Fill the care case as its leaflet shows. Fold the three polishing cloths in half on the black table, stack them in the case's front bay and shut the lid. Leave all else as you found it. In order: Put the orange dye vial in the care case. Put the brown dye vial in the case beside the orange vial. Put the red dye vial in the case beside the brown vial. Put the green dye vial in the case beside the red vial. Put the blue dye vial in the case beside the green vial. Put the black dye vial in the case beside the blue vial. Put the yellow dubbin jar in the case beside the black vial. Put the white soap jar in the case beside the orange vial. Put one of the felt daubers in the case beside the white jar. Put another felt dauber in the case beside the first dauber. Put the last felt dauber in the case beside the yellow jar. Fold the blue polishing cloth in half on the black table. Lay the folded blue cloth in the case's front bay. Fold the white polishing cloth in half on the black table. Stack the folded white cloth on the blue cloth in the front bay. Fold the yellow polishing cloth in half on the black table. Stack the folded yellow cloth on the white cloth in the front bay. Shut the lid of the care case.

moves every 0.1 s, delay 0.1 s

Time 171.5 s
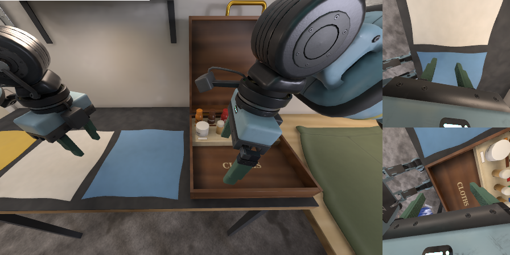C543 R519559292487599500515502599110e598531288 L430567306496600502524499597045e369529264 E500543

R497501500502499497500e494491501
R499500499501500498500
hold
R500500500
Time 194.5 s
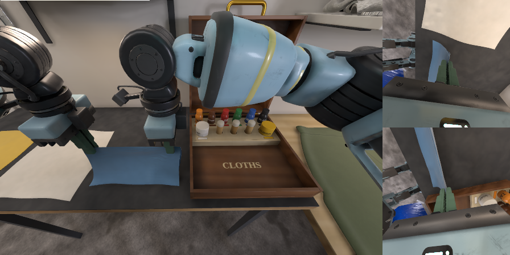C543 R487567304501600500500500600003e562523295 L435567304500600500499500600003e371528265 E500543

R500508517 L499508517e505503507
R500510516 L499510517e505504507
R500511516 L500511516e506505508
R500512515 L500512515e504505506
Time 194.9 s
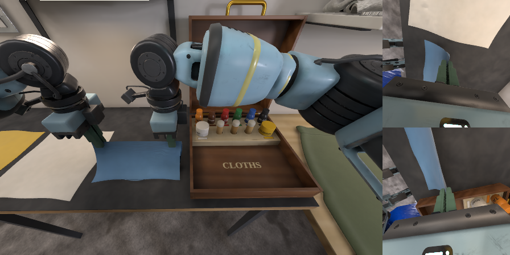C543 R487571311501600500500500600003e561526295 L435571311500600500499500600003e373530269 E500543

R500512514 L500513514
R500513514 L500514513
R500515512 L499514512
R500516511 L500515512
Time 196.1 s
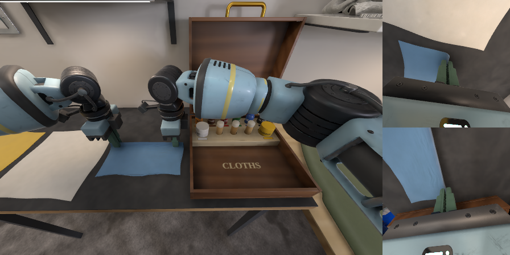C543 R487586323501600500500500600003e559534297 L435586323500600500499500600003e376536273 E500543

R500500500
R500500500500500500511 L500500500500500500511
R500500501
R500499502500500500522 L500499501500500500515
R500498502 L500498503
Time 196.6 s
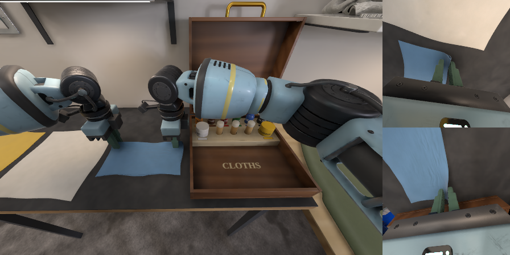C543 R487586323501600500500500600020e559534297 L435586323500600500499500600020e377536273 E500543

R500497502500500500512 L500497503500500500512
R500497502 L500497502
R500497502500500500507 L500497502500500500507
R500497501 L500497502
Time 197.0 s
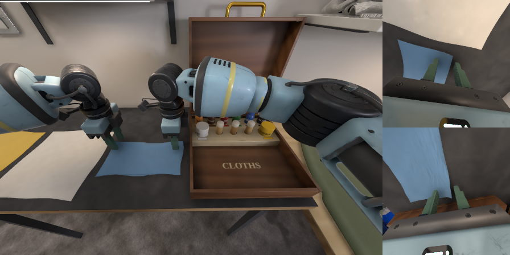C543 R487585324501600500500500600044e558534297 L435585324500600500499500600044e377536274 E500543

L500498501
R499499500 L500499500
hold
hold
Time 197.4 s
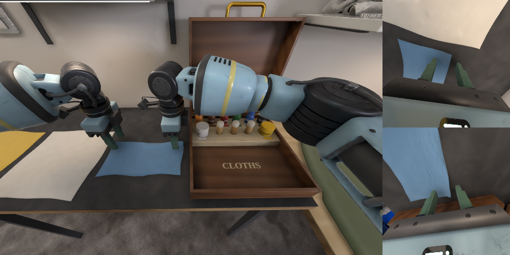C543 R487584324501600500500500600045e558533296 L435584324500600500499500600045e377535274 E500543

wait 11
R500503503 L500503503
R500507506 L500507506
R500510507 L500509507
R500509506 L501509506
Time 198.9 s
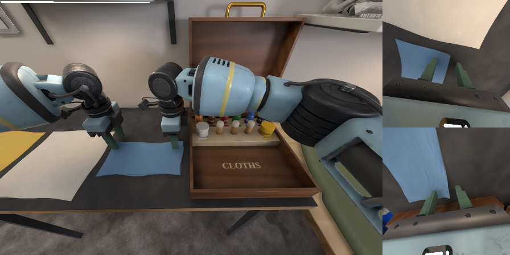C543 R487586326501600500500500600045e557535297 L435586326500600500499500600045e378537275 E500543

R500508504 L501507504
R500506502 L500506501
R500504500
hold
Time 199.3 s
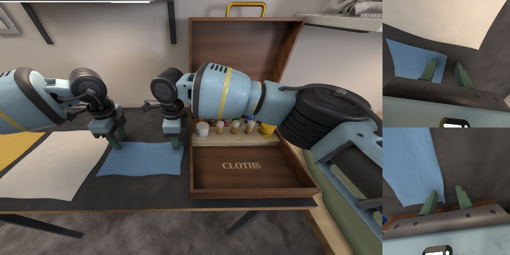C543 R487589328501600500500500600045e557536297 L435589327500600500499500600045e379538276 E500543

hold
R500502498500500500493 L500502498500500500493
R500502497500500500486 L500502497500500500486
R500502496 L500502496
R501502497500500500493 L500502497500500500493
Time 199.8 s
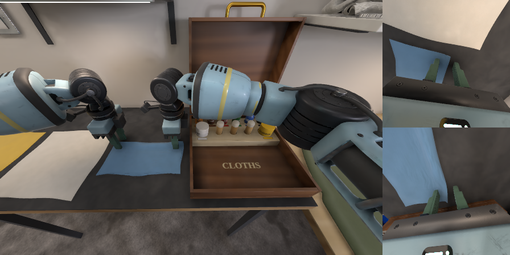C543 R487589327501600500500500600031e557536297 L435589327500600500499500600031e378538275 E500543

R501502496500500500500 L500502496
R501502497501500500493 L500502496500500500493
R500502496500500500500 L500502495
R500502497500500500493 L499502496500500500494
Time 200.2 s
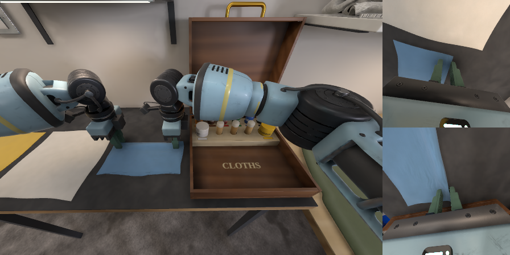C543 R487589325500600501500499600017e558536297 L435589325500600500499500600017e377538275 E500543

R500502495 L499502496
R501502496500500500497 L500502496500500500496
R501502496 L500502495
R500502496 L500502496500500500497
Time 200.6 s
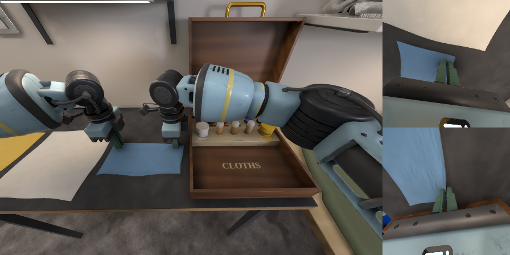C543 R487589324500600501500499600006e559536297 L435589323500600500499500600004e377538274 E500543

R500502496
L499502498499500500506
hold
hold
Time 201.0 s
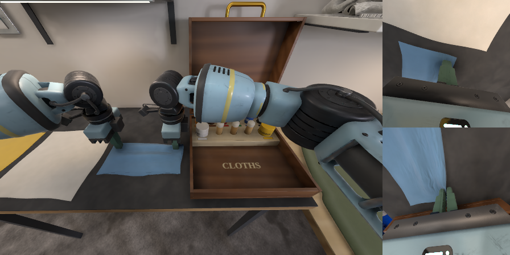C543 R487589323500600501500499600006e559536297 L435589323500600500499500600002e376538273 E500543

hold
L500502499500500500500
hold
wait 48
L500498499499500500512
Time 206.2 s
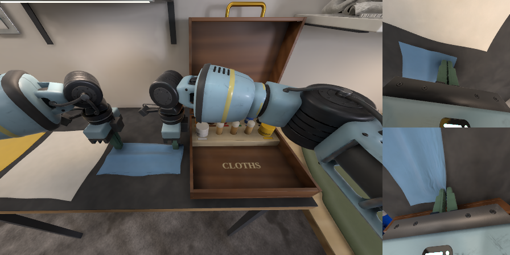C543 R487589323500600501500499600006e559536297 L435589323500600501499499600002e376538273 E500543

L500494499
L500495500
hold
hold
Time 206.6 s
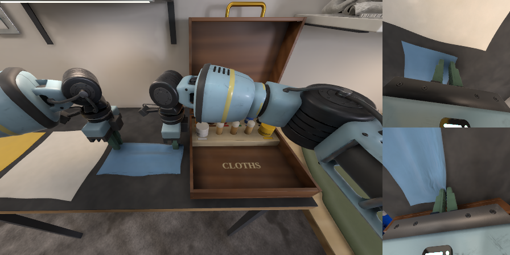C543 R487589323500600501500499600006e559536297 L435587322500600500499500600014e377537273 E500543

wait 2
L500500502499500500504
L500499504498500499516
L500499508496500499500
L499499510494500500504
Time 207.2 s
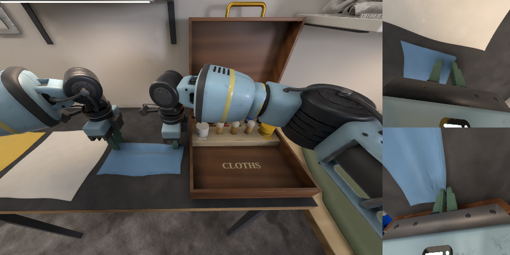C543 R487589323500600501500499600006e559536297 L435587324501600498499502600030e378537275 E500543

L499500508494500500500
L500500505
L500500503499500500500
hold
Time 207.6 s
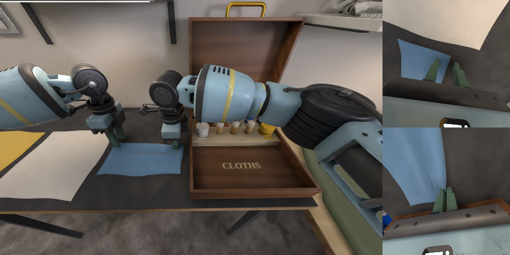C543 R487589323500600501500499600006e559536297 L435586327501600491499509600034e381537278 E500543

L500500500
hold
hold
L500502500
L500504500
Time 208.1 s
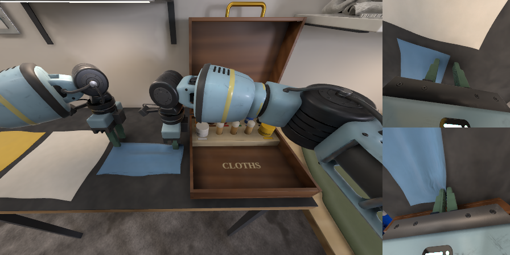C543 R487589323500600501500499600006e559536297 L435586327501600491499509600034e381537278 E500543

L500505500
L500505500
L500505500
L500504499
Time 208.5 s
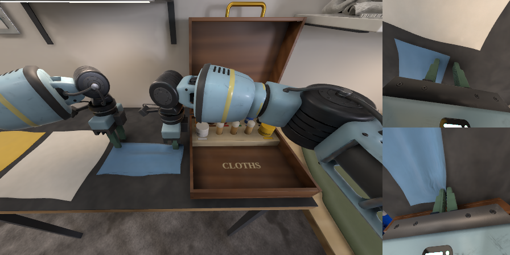C543 R487589323500600501500499600006e559536297 L435589327501600491499509600034e381538278 E500543

L499504499
hold
hold
L500504498499500500493
L500504496499500500486
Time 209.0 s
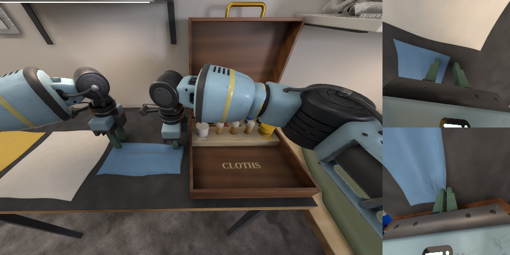C543 R487589323500600501500499600006e559536297 L435589327501600492499508600034e380538277 E500543

L500504494
L500504494498500500492
L500504494
L499504494499500500493
